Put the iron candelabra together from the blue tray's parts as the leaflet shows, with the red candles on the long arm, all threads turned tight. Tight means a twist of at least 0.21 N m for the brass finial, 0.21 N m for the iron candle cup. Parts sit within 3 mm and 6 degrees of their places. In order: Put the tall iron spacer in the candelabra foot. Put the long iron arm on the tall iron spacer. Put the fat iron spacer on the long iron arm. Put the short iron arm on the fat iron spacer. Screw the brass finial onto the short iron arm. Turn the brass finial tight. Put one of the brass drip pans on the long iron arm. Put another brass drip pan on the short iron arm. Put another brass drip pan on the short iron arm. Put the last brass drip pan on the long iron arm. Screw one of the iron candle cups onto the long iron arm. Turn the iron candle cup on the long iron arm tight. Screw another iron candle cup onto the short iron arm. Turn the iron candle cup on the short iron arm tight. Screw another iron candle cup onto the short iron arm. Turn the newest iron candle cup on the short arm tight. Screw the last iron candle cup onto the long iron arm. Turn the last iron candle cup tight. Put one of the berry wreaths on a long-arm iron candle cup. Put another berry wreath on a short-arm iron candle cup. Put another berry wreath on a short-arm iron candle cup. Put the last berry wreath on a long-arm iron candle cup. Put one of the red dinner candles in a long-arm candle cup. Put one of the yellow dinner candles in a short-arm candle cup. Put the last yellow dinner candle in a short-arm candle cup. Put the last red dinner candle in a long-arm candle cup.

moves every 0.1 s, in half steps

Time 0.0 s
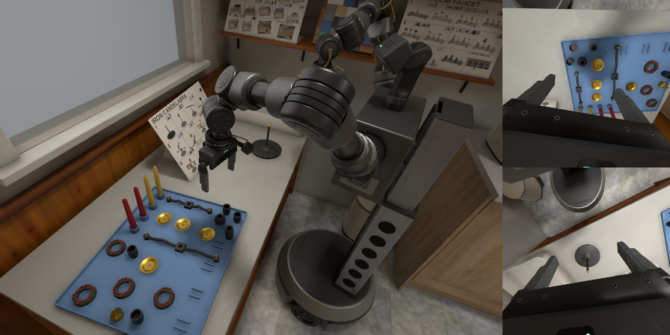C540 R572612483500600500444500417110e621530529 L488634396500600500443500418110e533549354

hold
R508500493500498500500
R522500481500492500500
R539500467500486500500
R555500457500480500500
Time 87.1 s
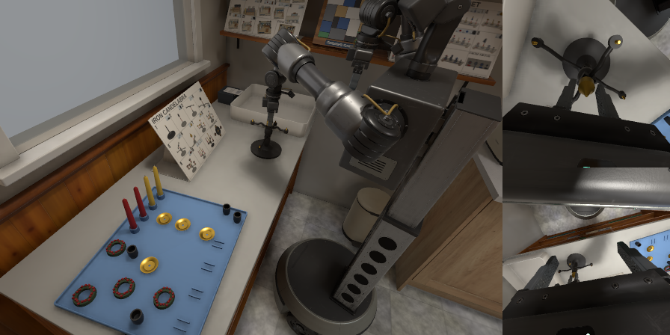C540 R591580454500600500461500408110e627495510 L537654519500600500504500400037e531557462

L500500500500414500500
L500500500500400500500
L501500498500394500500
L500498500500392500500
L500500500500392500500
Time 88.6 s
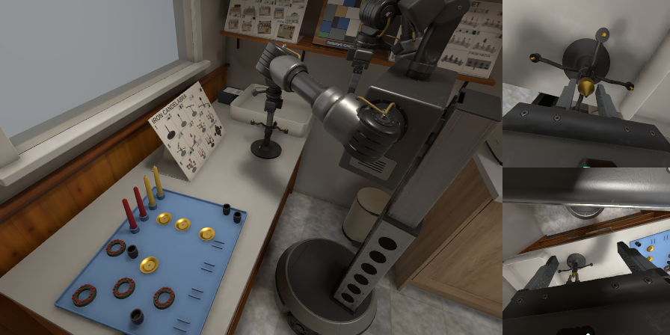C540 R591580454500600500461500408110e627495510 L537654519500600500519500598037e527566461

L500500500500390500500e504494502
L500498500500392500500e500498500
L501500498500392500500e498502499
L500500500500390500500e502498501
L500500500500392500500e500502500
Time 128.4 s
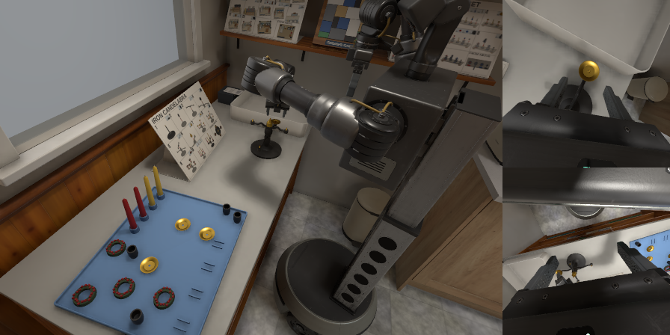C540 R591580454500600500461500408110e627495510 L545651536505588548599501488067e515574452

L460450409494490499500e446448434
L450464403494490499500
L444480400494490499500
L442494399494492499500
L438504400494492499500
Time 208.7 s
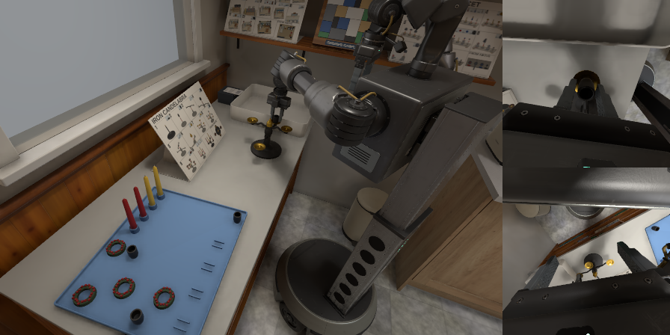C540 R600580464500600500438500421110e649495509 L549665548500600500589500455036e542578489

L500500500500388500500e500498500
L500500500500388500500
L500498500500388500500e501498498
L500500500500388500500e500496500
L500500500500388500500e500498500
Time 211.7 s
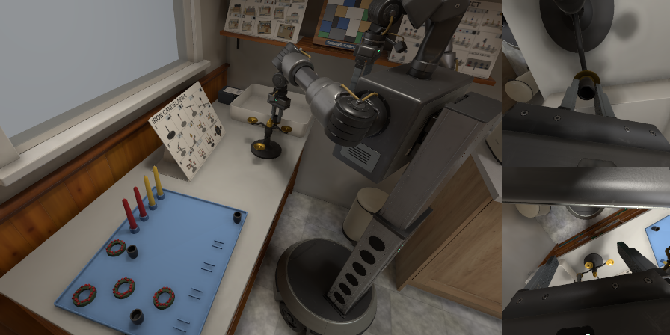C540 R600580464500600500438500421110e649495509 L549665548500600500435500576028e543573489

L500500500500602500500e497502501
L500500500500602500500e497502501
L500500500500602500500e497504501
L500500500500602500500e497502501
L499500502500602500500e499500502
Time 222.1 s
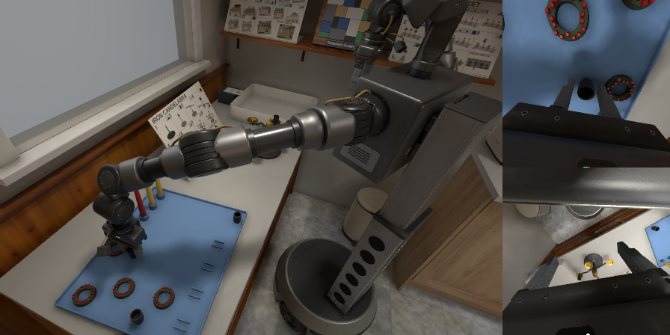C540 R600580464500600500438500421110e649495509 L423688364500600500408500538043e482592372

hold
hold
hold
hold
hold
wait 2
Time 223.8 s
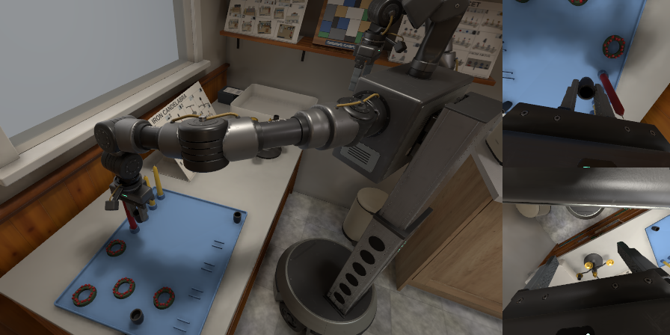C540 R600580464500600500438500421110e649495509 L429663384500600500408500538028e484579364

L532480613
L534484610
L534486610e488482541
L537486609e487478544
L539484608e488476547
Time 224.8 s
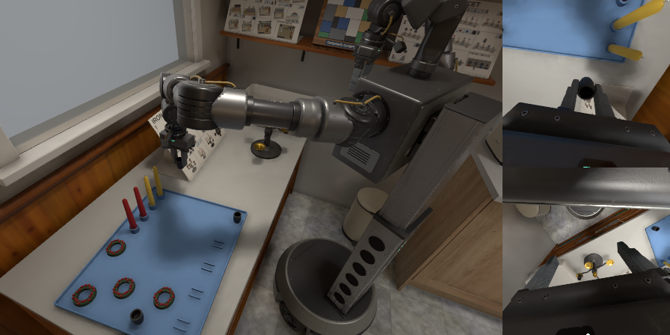C540 R600580464500600500438500421110e649496509 L450656441500600500408500538028e478570388

L553484601e498472572
L554484599e501476575
L559486597e504482574
L562486596
L564484597
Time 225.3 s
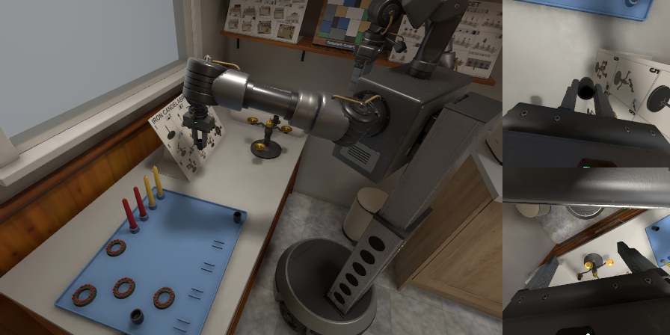C540 R600580464500600500438500421110e649495509 L465652466500600500408500538028e479564408

L565484595e518478587
L568484592e523470585
L569484590
L572484589
L572486588
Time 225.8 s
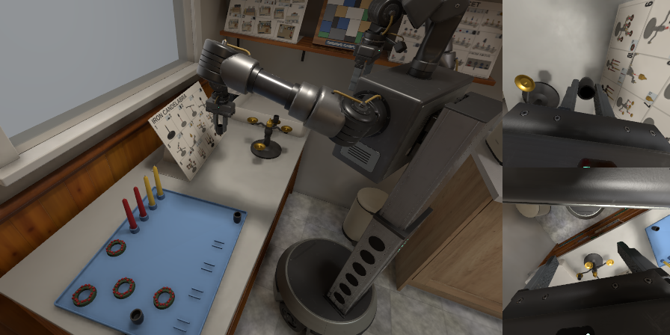C540 R600580464500600500438500421110e649495509 L483648491500600500408500538028e485560431

L573486586e539488583
L575486587e549476586
L578484586e554476584
L579484584
L578488579
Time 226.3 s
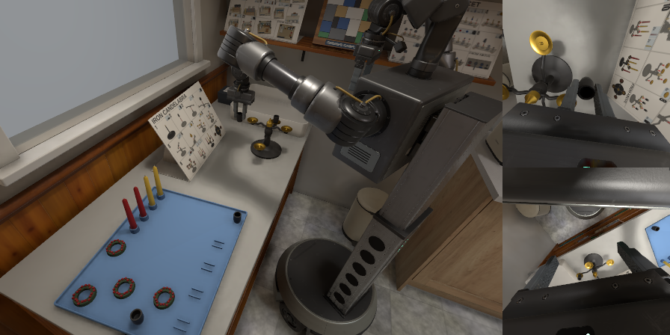C540 R600580464500600500438500421110e649495509 L503645513500600500408500538028e497556453

L576492576
L565500565
L551508552
L532516532
L515520516
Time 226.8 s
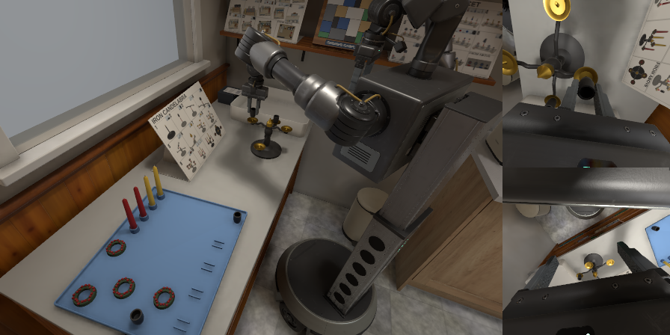C540 R600580464500600500438500421110e649495509 L517646527500600500408500538028e510559468

L503518503
L500512500
hold
hold
hold
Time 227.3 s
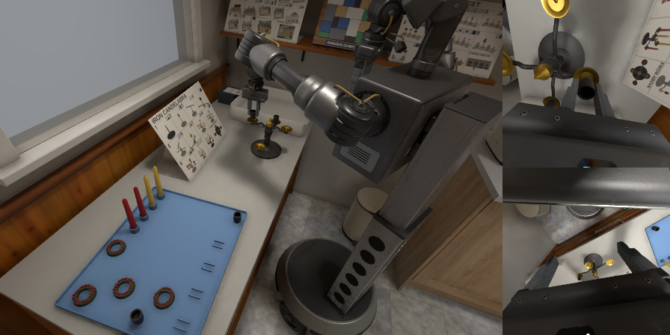C540 R600580464500600500438500421110e649495509 L517649527500600500408500538028e510561469

hold
L501500498
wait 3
L500500500
L500502500
L500504500
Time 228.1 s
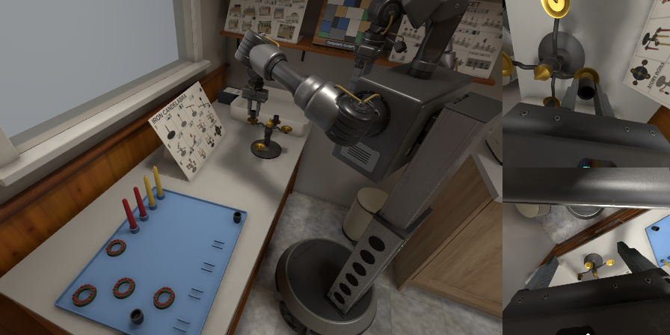C540 R600580464500600500438500421110e649495509 L517649527500600500408500538028e510561469

L501506498
L501508498
L500510500
L500510500
L500510500
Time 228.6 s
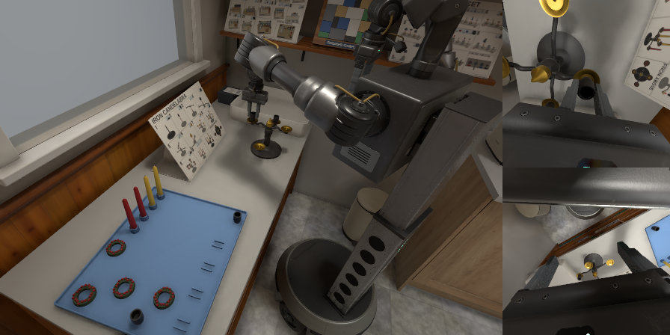C540 R600580464500600500438500421110e649495509 L517651527500600500408500538028e510562469

L500508500
hold
hold
L500508500500510500500
L500508500500522500500e504494502
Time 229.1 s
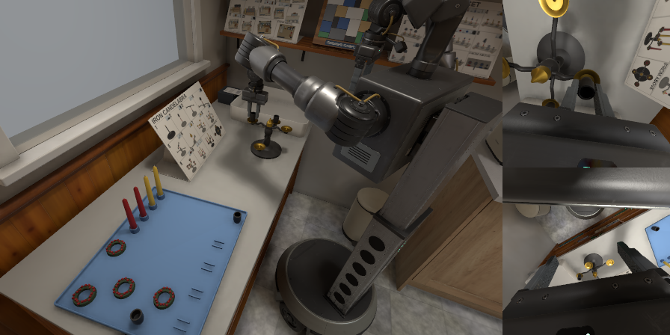C540 R600580464500600500438500421110e649495509 L517651527500600500409500540028e510562469

L500508500500542500500e507488503
L500508500500564500500
L501508498500586500500
L501508498500600500500
L501508498500608500500
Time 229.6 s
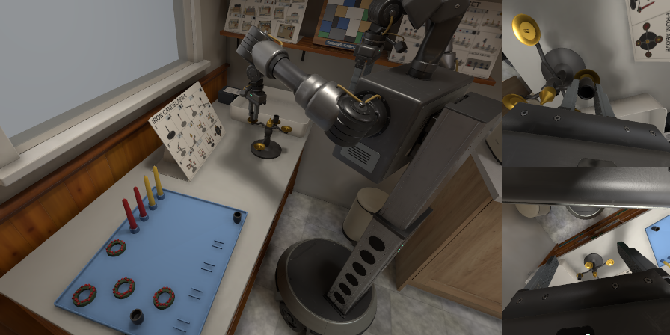C540 R600580464500600500438500421110e649495509 L517651527500600500449500586028e512558469

L501508498500610500500
L501508498499610502500e505498504
L501508498499610502500e501504503
L502508496498610499500e499506502
L502508496498608499500e499506502
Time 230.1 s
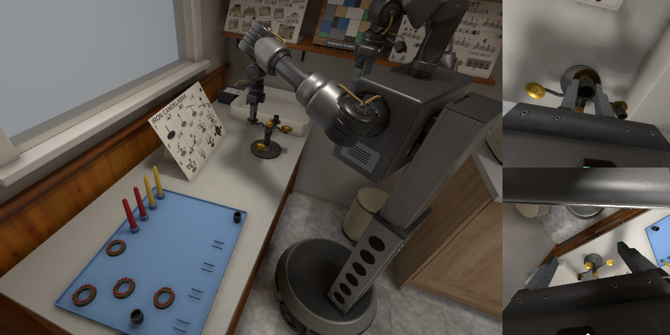C540 R600580464500600500438500421110e649495509 L517651526500600500544500590028e513556469

L502508496498608499500e498504499
L500508496498610499500e496506498
L500508496498610499500e500500500
L500508496498608499500e501502503
L500508496497608501500e499508502
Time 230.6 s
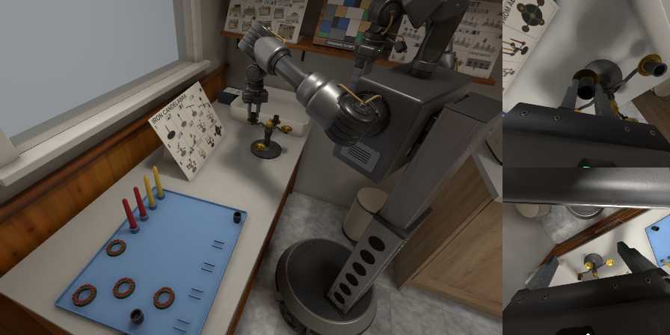C540 R600580464500600500438500421110e649495509 L517651526500600500599500514028e513556469

L500508496497608501500e500504500
L498508495498610499500e501504503
L497508497498612499500e501504503
L497508497497610501500e501506503
L497508497497604501500e501506503
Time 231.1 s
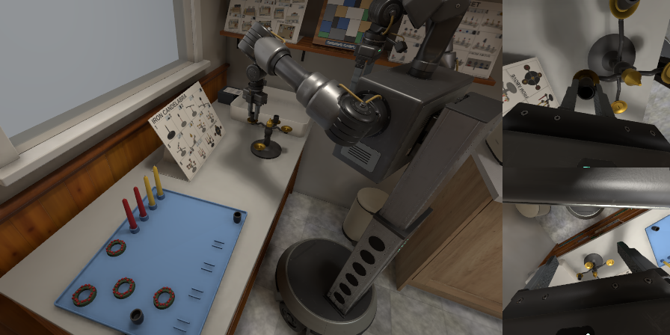C540 R600580464500600500438500421110e649495509 L517652526500600500567500426028e513556469

L497508497498592499500e502500501
L497508497500570500500e497506501
L497508497499540502500e496512500
Le497510501
L497508497500504500500
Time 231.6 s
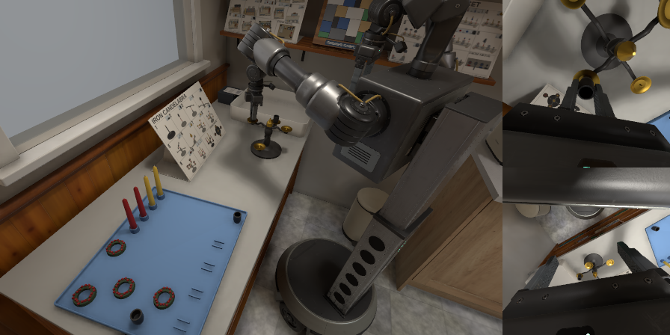C540 R600580464500600500438500421110e649495509 L517652526500600500522500402028e512557469

hold
hold
L499510497500496500510
L499510497500488500508
L499510497500464500500
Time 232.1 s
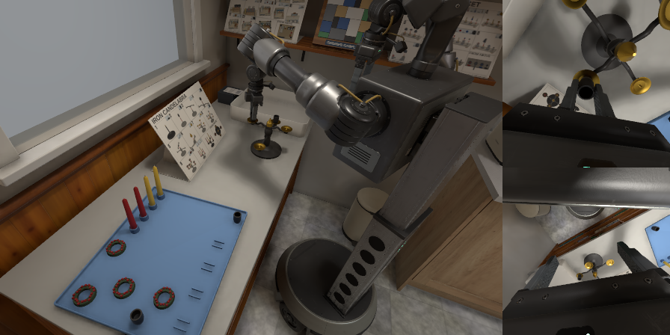C540 R600580464500600500438500421110e649495509 L517652526500600500525500403035e512557469

L500506500500436500500
L500500500500412500500
L500498500500396500500
L501498498500388500500
L500500500500386500500e496514500
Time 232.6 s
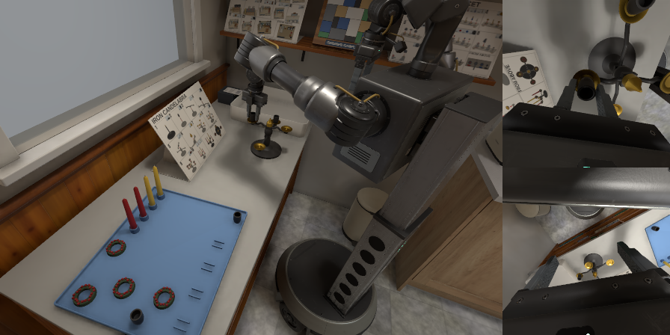C540 R600580464500600500438500421110e649495509 L517653526500600500587500451036e509563468

L500502500500388500500e499508502
L500500500500386500500e502496501
L500498500500386500500
L502498501500384500500e500500500
L501500498500386500500e502496501
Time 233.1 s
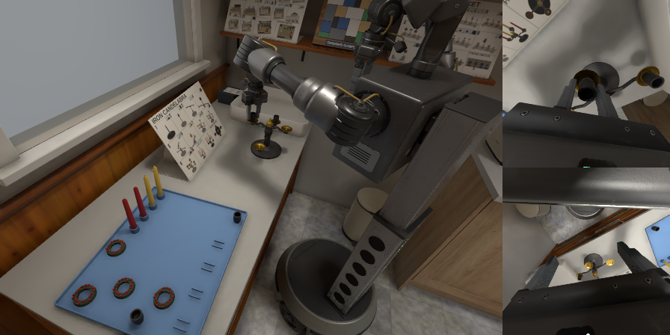C540 R600580464500600500438500421110e649495509 L517653526500600500587500550036e509564468

L500500500500386500500
L500500500500386500500e500500500
L500500500500384500500e502496501
L500500500500386500500e500500500
L501500498500386500500e500500500
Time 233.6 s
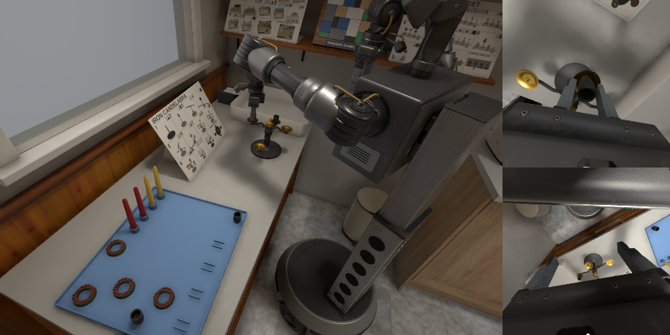C540 R600580464500600500438500421110e649495509 L517653526500600500500500600036e509564468

L500500500500386500500e502498501
L500500500500386500500e502498501
L500500500498386499500e500504500
L500498500500386500500e500500500
L502500501500386500500e500500500
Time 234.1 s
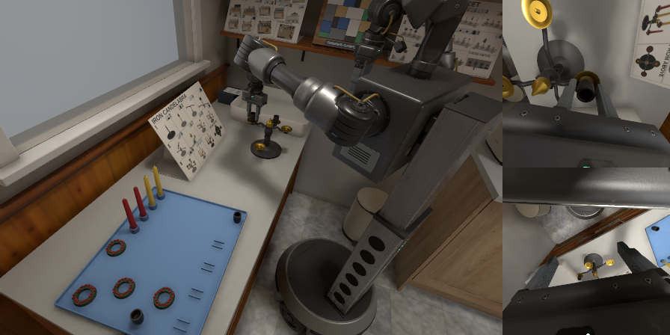C540 R600580464500600500438500421110e649495509 L517653526500600500413500550036e509564469

L502500501500390500500e500502500
L501500498500406500500e500500500
L500500500500426500482e499496497
L500500500500448500500
L500500500500470500500
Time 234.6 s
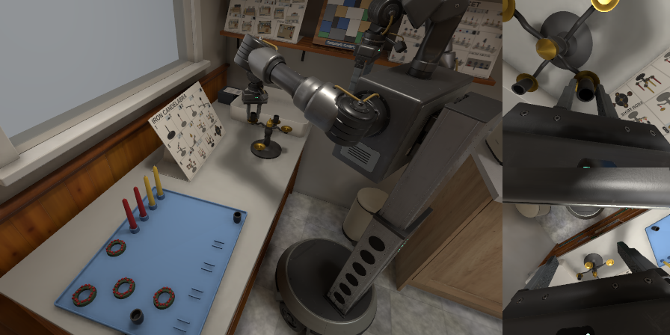C540 R600580464500600500438500421110e649495509 L517653526500600500403500475036e509564469

L500500500500494500500
L500500500500516500500
L498500499500542500500
L498500499500564500500
L498500499500586500500e508478501
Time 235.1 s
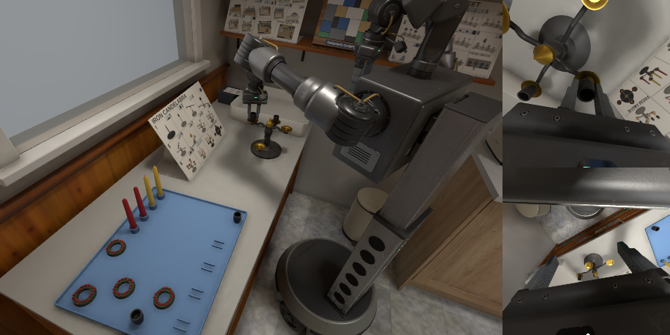C540 R600580464500600500438500421110e649495509 L517653526500600500400500498028e510563469

L498500499500600500500
L500500500500606500500
L500500500500608500500e515472505
L501500498500610500500e508482501
L501500498500608500500
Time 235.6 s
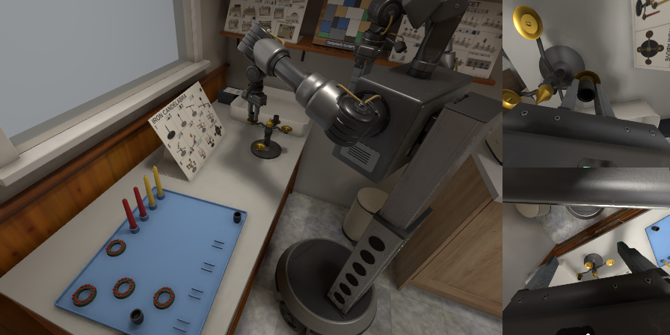C540 R600580464500600500438500421110e649495509 L517653526500600500440500580028e512557469

L501500498500608500500e500498500
L501500498500606500500e498502499
L501500498500606500500e498504499
L501500498500608500500e500502500
L501500498500608500500e498502499
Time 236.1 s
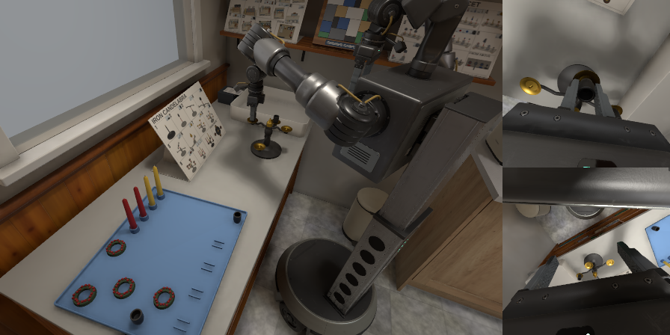C540 R600580464500600500438500421110e649495509 L517653527500600500533500594028e513557469

L501500498500610500500
L501500498500608500500e500500500
L499500497500606500500e496506498
L500500496500606500500e496502498
L500500496500608500500e498500499
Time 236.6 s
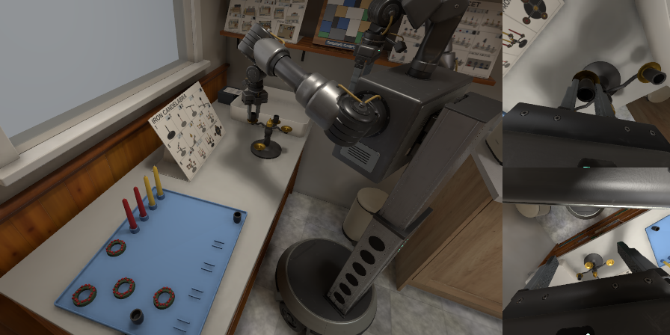C540 R600580464500600500438500421110e649495509 L517653527500600500597500525028e513557470

L500500496500608500500
L499500497500606500500e500500500
L499500497500608500500e496510500
L499500497500608500500
L499500497500608500500e500498500
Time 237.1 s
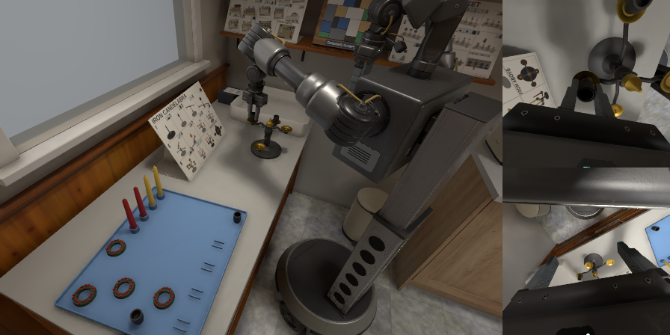C540 R600580464500600500438500421110e649495509 L517653527500600500574500432028e513556470

L499500497500604500500e498502499
L497500497500590500500
L497500497500570500500e502496501
L497500497500540500500
hold
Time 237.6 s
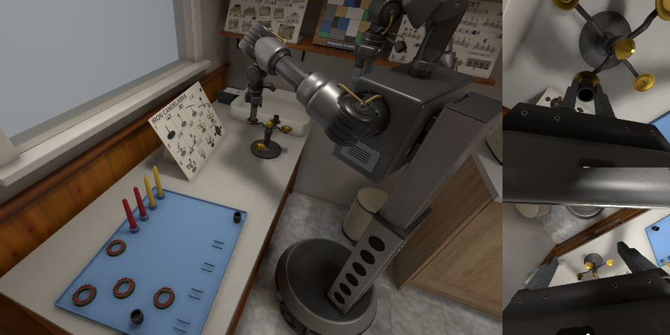C540 R600580464500600500438500421110e649495509 L517653526500600500512500401028e513556470

hold
hold
L498500499500500500500
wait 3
L500500500500500500500
hold
hold
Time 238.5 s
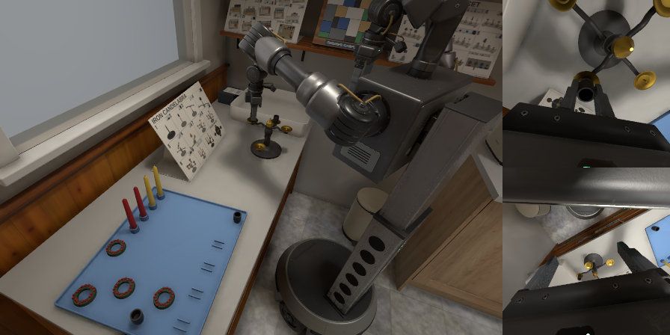C540 R600580464500600500438500421110e649495509 L517653526500600500510500401028e513556470

hold
L498500499500492500510
L497500497500480500508
L497500497500458500500
L500500500500438500500
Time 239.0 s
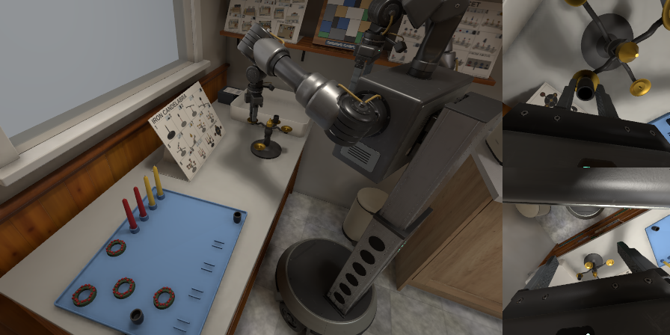C540 R600580464500600500438500421110e649495509 L517653526500600500532500405036e512557469

L502500501500416500500
L500500500500402500500
L500500500500396500500
L500500500500394500500
L500500500500394500500
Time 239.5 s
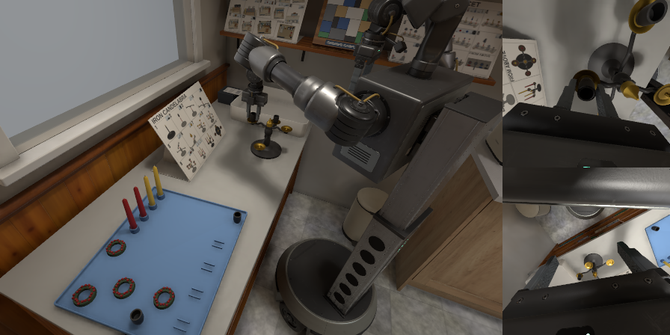C540 R600580464500600500438500421110e649495509 L517653526500600500594500466036e510563469

L500500500500394500500e499508502
L500500500500396500500
L503500499500396500500e502496501
L501500498500394500500
L500498500500394500500e502496501
